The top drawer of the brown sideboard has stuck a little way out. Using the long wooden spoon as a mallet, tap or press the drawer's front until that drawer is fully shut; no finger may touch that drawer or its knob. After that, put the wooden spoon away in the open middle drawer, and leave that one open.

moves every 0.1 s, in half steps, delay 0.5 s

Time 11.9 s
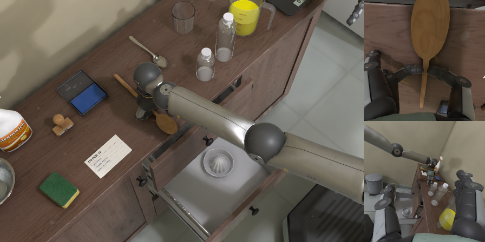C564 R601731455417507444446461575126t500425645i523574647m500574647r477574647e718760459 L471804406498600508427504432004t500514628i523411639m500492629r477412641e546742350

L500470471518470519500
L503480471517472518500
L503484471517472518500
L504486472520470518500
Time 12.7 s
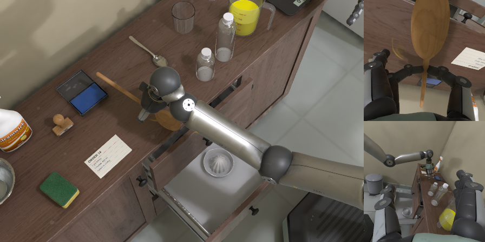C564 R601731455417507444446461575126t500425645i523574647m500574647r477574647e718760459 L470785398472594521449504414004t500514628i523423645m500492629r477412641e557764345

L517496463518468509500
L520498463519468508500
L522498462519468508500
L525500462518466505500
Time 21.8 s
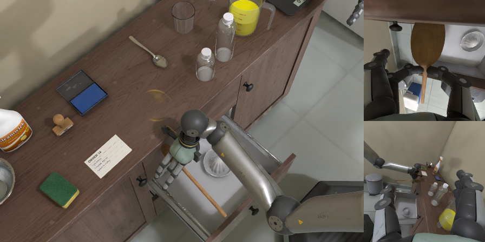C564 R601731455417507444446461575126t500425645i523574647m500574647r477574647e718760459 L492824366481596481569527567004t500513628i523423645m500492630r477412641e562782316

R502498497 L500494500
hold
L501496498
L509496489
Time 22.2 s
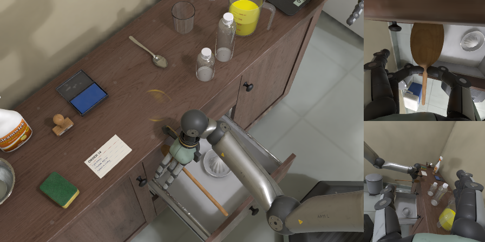C564 R601731455417507444446461575126t500425645i523574647m500574647r477574647e718760459 L492824366481596481569526567004t500513628i523423645m500492630r477412641e563782316

L523500477
L539508459502496501500
L552526450502488501500
L552558457504478501500
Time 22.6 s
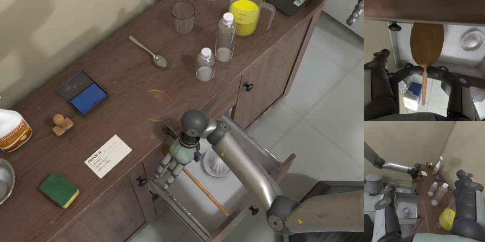C564 R601731455417507444446461575126t500425645i523574647m500574647r477574647e718760459 L492824366481596481569526567004t500513628i523423645m500492630r477412641e562782316

L546584473506470499500
L537596488506464499500
L529594500502464497500
L529584507500466488500
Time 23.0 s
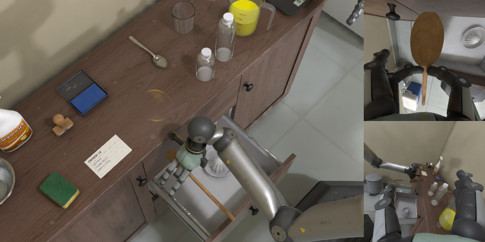C564 R601731455417507444446461575126t500425645i523574647m500574647r477574647e718760459 L498825360481596482567527569004t500513628i523423645m500492630r477412641e564784310

L529566514502468482500
L530544517503470481500
L530526520504468483500
L527518520504466486500
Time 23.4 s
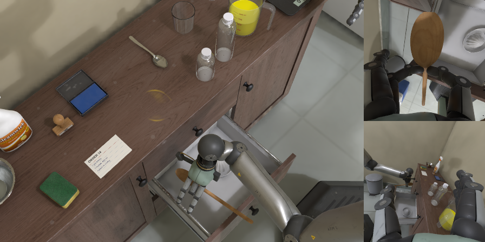C564 R601731455417507444446461575126t500425645i523574647m500574647r477574647e718760459 L507844355486597481550523584004t500513628i523423645m500492630r477412641e574790306

L520514520504464491500
L516512523503464492500
L512512522499464494500
L506512523497464498500
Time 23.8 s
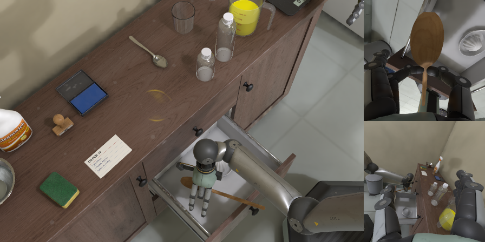C564 R601731455417507444446461575126t500425645i523574647m500574647r477574647e718760459 L513857359503598481531517594004t500513628i523423645m500492630r477412641e579792319

L502514523496464499500
L497520522494464501500
L497526519493468503500
L496536517495474504500
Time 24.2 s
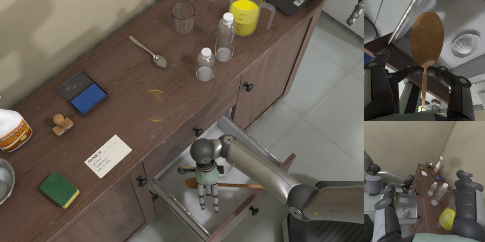C564 R601731455417507444446461575126t500425645i523574647m500574647r477574647e718760459 L518861364516598486502513599004t500513628i523423645m500492630r477412641e578789330

L497540512498482503500
L500532507499490502500
L502518501
L501506498
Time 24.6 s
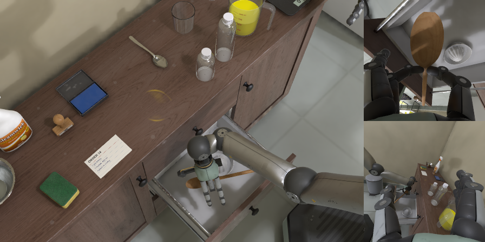C564 R601731455417507444446461575126t500425645i523574647m500574647r477574647e718760459 L518865369519597487479517596004t500513628i523423645m500492630r477412641e577785338

hold
hold
R501500496 L501500498
R501506496e497508501 L501508498e496506502
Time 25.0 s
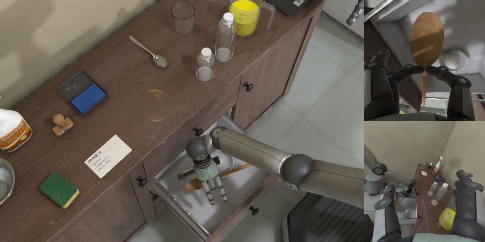C564 R601731455417507444446461575126t500425645i523574647m500574647r477574647e718760459 L518873371520597487467519593004t500513628i523423645m500492630r477413641e575780345

R499518497e496520502 L499518497e496520502
R501532498e496534502 L499530497e497532501
R501542498e497542501 L500542500e496536502
R501550498e499544497 L501550498e493536503
R499550497e499544497 L501548498e493536503
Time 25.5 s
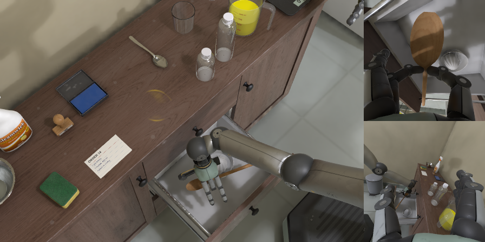C564 R601731455417507444446461575126t500425645i523574647m500574647r477574647e718760459 L518874371519597487467519593004t500513628i523423645m500492630r477412641e575780345

R501542496e497540501 L501542498e496536502
R501538496e497540501 L501538498e496536502
R501536498e496538502 L501536498e499538502
R501536498e496538502 L501536498e497538501
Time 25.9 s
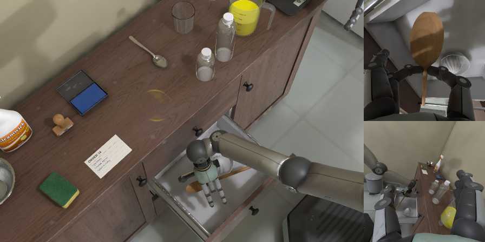C564 R601740455417507444446461575126t500425645i523574647m500574647r477574647e719770459 L518882371519597487467519593004t500513628i523423645m500492630r477413641e574788346

R501534498e496538502 L501536498e497538501
R502536497e496538502 L501536498e497538501
R501538496e497540501 L501538498e496538502
R499540497e497540501 L501540498e496536502
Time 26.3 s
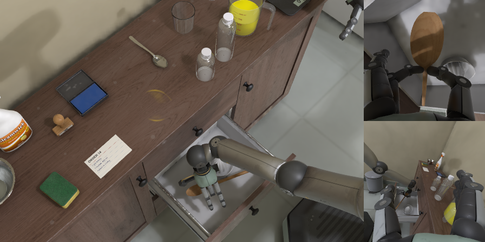C564 R601749455417507444446461575126t500425645i523574647m500574647r477574647e719776459 L518891371519597487467519593004t500513628i523423645m500492630r477413641e574795346

R501538498e497538501 L501538498e496538502
R501540498e497540501 L501538498e497538501
R501538498e497538501 L501536498e497536501
R499536497e496538502 L501536498e497536501
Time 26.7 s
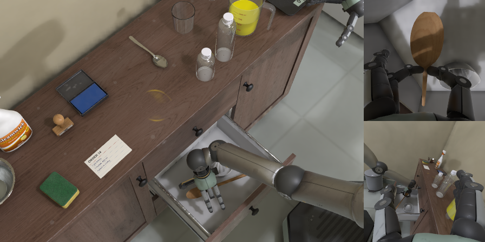C564 R601757455417507444446461575126t500425645i523574647m500574647r477574647e719785459 L518899371519597487467519593004t500513628i523423645m500492630r477413641e574804346

R499528497e495536504 L501530498e499540502
R499520497e494530506 L501520498e501538498
R502508497e496516502
R502500497
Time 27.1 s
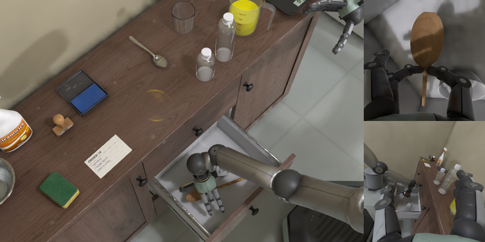C564 R601766455417507444446461575126t500425645i523574647m500574647r477574647e719794459 L518908371519597487467519593004t500513628i523423645m500492630r477413641e574812346

hold
hold
hold
hold
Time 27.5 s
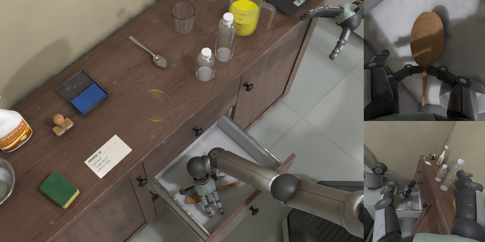C564 R601773455417507444446461575126t500425645i523574647m500574647r477574647e718802459 L518915371519597487467519593004t500513628i523423645m500492630r477412641e575821345

L501504498
L500508500
L500510500
L501510498
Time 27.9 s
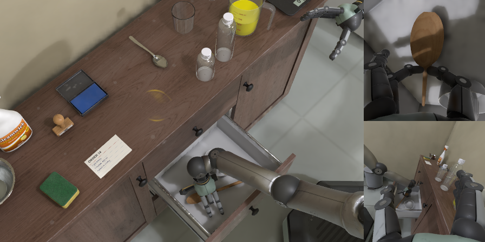C564 R601773455417507444446461575126t500425645i523574647m500574647r477574647e718802459 L518915371519597487467519593004t500513628i523423645m500492630r477413641e575822345

L502510497
L501508498
L501508498
L500510500
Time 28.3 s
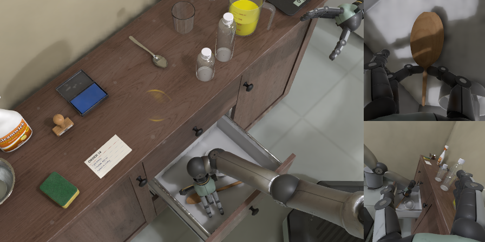C564 R601773455417507444446461575126t500425645i523574647m500574647r477574647e718802459 L517917371519597487468519593004t500513628i523423645m500492630r477413641e575821345

L500510500
L501496498
L502496497
hold
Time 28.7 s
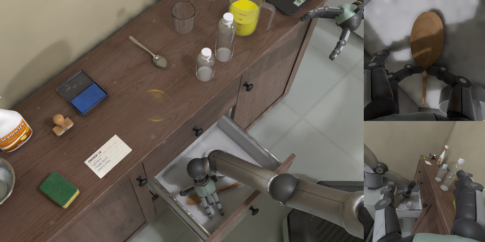C564 R601773455417507444446461575126t500425645i523574647m500574647r477574647e718802459 L518919371519597487467519593004t500513628i523423645m500492630r477413641e574820346

hold
hold
hold
Lt500491495m500516490
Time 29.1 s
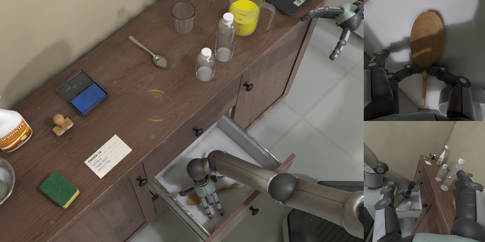C564 R601773455417507444446461575126t500425645i523574647m500574647r477574647e718802459 L518920371519597487467518593003t500513628i523423645m500492630r477412641e573820346

Lt500497499m500505498r500499500
Lt500501500m500501500
Lm500499500
Lt500501499
Lt500501500m500500499r500501501
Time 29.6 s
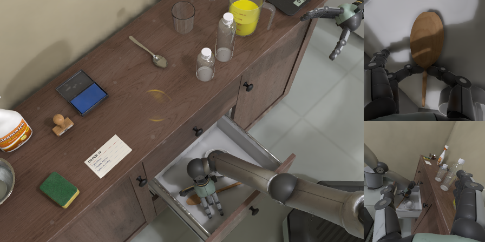C564 R601773455417507444446461575126t500425645i523574647m500574647r477574647e718802459 L518920371519597487467519593003t500513628i523423645m500492630r477412641e573820346

Lt500504500i500498499m500497499r500501501
Lt500509501i500490495m500491499r500494496
Lt500513501i500483491m500487499r500492494
Lt500507501m500491500r500494496
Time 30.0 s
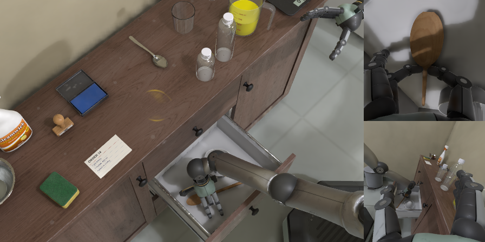C564 R601773455417507444446461575126t500425645i523574647m500574647r477574647e718802459 L518920371519597487467518593007t500514628i523423645m500490631r477412641e573820346

Li500487492r500491493
Li500490492m500499501
L501498498t500501502r500493494
L501490498t500501501i500495496r500496496
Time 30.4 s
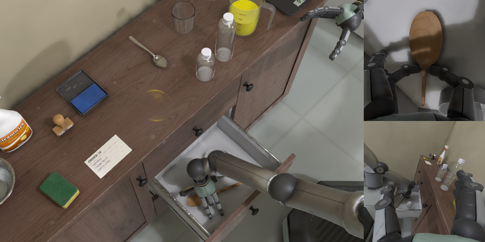C564 R601773455417507444446461575126t500425645i523574647m500574647r477574647e718802459 L518920371519597487467519593016t500519628i523418643m500485630r477410639e573820346

L501476498t500503501m500498500r500497497
L501456498t500506500m500495500r500496496
L501436498502500501500t500508500m500492500r500497498
L504416501505500503500t500510503m500489502
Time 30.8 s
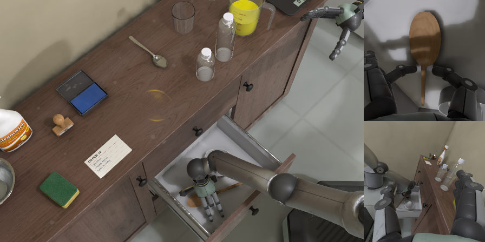C564 R601773455417507444446461575126t500425645i523574647m500574647r477574647e718802459 L517920371519597487467518593028t500524628i523401633m500478630r477401633e573820346

L508402505510498507500t500511508m500488507r500496496e505534438
L516400513515498510500t500512512m500492509r500498498e499540406
L525402514518500512500t500512513m500489513e503536397
L531402518522500514500t500512509m500492509e516530410
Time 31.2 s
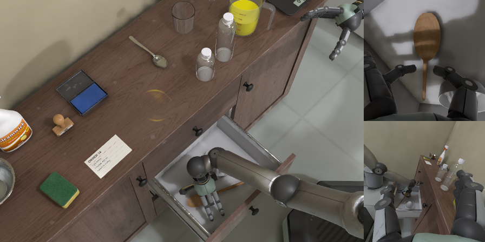C564 R601773455417507444446461575126t500425645i523574647m500574647r477574647e718802459 L518911371518598488467518593037t500529629i523398629m500474631r477401632e576823344

L533400522528500516500t500512505m500487506e531528432
L534402525531498518500t500511501m500489502e543528452
L531406523530498520500t500506500e547524469
L531416523530498520500
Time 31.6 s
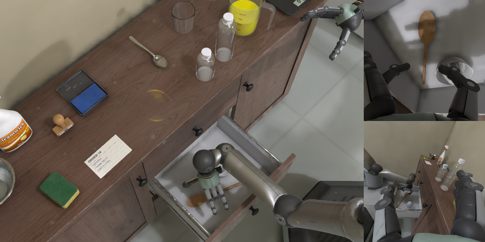C564 R601773455417507444446461575126t500425645i523574647m500574647r477574647e718802459 L520892374511599497466507594060t500540638i523398629m500463638r477398630e577829332

L528422523530498520500
L526434519525498516500
L521450516520498513500
L514466512513498509500t500501500
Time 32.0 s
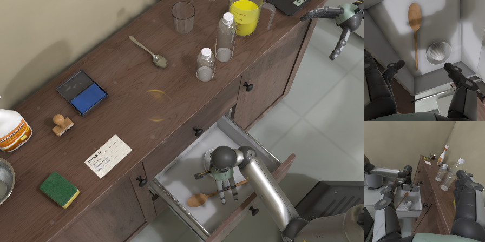C564 R601773455417507444446461575126t500425645i523574647m500574647r477574647e718802459 L528869380496598520467480592090t500555645i523398629m500448646r477398629e585837314

L508478505508500505500
hold
L501498498502500501500
hold
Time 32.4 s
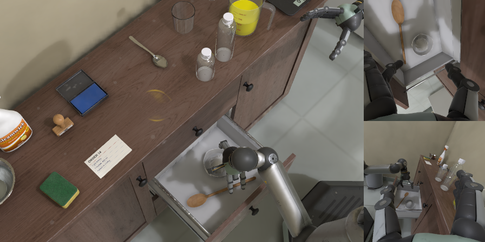C564 R601773455417507444446461575126t500425645i523574647m500574647r477574647e718802459 L532856385485592536469461587091t500555645i523398629m500446646r477398629e590839311

hold
hold
hold
hold
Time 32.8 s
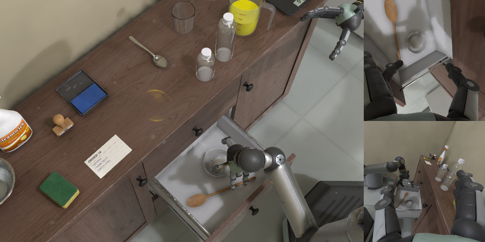C564 R601773455417507444446461575126t500425645i523574647m500574647r477574647e718802459 L534852386481589541470455584092t500556645i523398629m500446646r477398629e593840310

hold
hold
hold
hold
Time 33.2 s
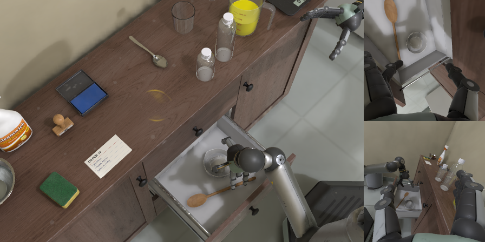C564 R601773455417507444446461575126t500425645i523574647m500574647r477574647e718802459 L534852386481589541470455584092t500556645i523398629m500446646r477398629e594840311

hold
hold
hold
hold
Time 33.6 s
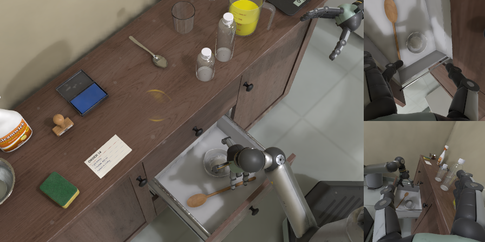C564 R601773455417507444446461575126t500425645i523574647m500574647r477574647e718802459 L534852386481589541470455584092t500556645i523398629m500446646r477398629e594840311

done
